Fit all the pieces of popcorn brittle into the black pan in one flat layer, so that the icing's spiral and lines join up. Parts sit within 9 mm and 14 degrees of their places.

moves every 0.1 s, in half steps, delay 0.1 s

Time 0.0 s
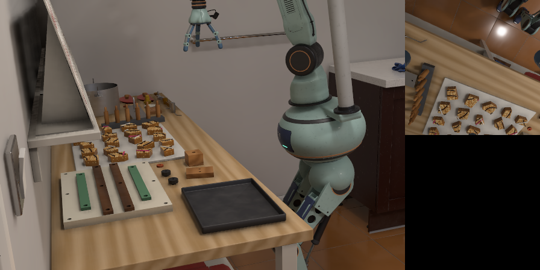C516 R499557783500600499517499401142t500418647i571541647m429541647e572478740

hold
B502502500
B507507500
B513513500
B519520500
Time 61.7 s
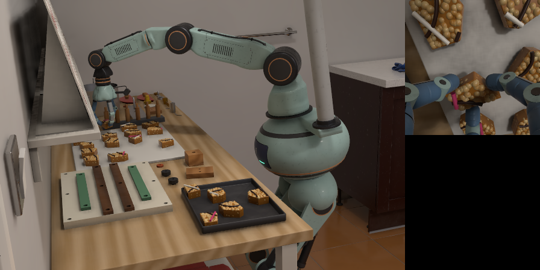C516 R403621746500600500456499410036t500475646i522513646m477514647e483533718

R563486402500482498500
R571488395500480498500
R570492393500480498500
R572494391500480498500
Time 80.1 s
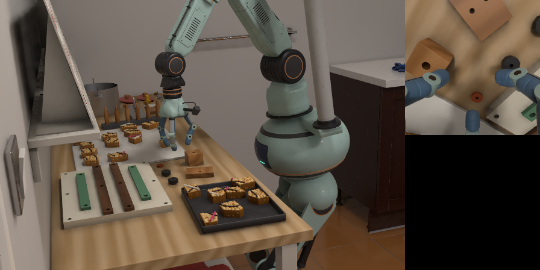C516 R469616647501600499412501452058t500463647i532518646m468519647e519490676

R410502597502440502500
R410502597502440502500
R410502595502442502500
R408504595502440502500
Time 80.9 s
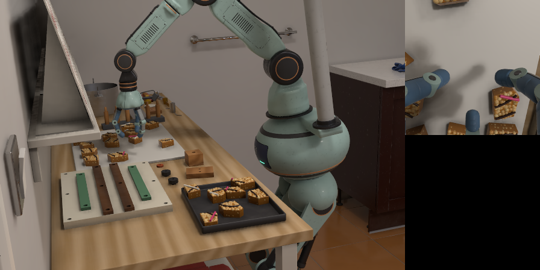C516 R430617689501600500485500401058t500463647i532518646m468519647e498506692

R425512579502450502500
R437512566502458502500
R450512552502468502500
R464510536502476502500
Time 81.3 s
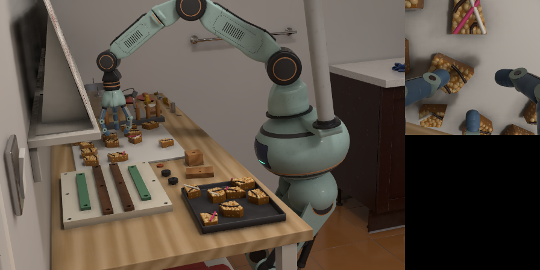C516 R414619705501600500520500402058t500463647i532518646m468519647e489517699

R477508525500484500500
R485506514500492500500
hold
hold
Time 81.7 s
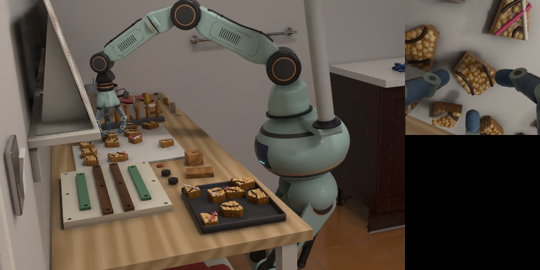C516 R410621710501600500530500405058t500463647i532518646m468519647e487521701

R500498500500500502500
R500500500
hold
R502508498t500496500i504502500m496502499
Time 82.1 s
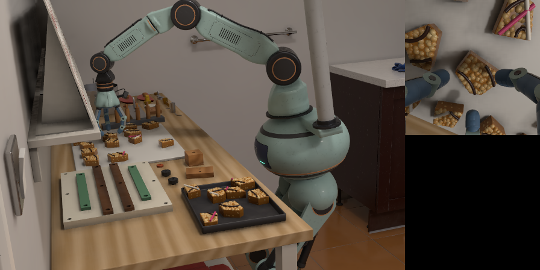C516 R409621710500600500530500405058t500463647i532518646m468519647e487520701

R504522496
R502534496498498500500t500497500
R500536498m499501500
R500530500500500500500
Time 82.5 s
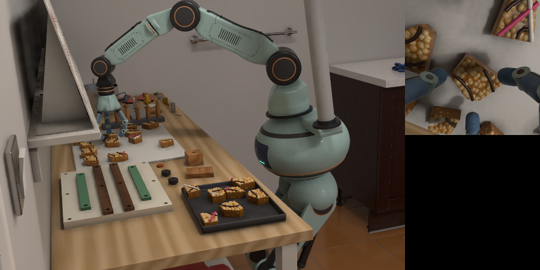C516 R410626709500600499531499405066t500459647i535520646m465521646e485523701

R500518500
R500508500
hold
hold
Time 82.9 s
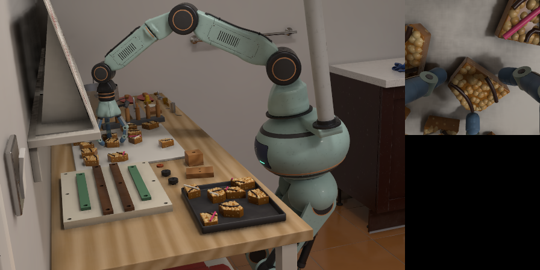C516 R410630710500600500531500405066t500459647i536520646m465521646e485524701

hold
Rt500505500i496498500m504497500
hold
Rt500505500i496498500
Rt500504500i496498500m504498500
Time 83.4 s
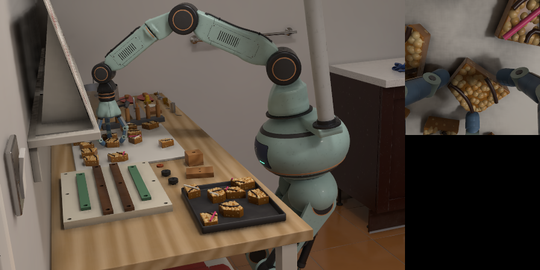C516 R410630710500600500531500405058t500464647i532519646m468518646e485524701

R500494500t500502500i498499500m502499500
R500486500t500503499i496498499m504498499
R500474500t500504499i495497499m505497499
R502466496
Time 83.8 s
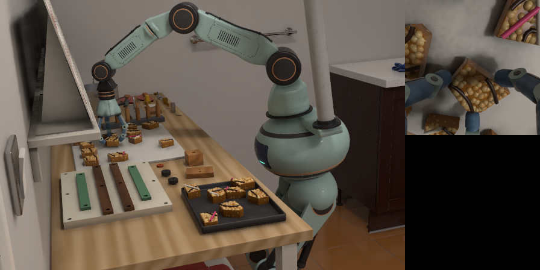C516 R410627709500600500531500405055t500465646i531518646m469518646e486523701

R514470478500506500500
R527478455500512500500i496498499
R537484433500516500500
R545488418500520498500
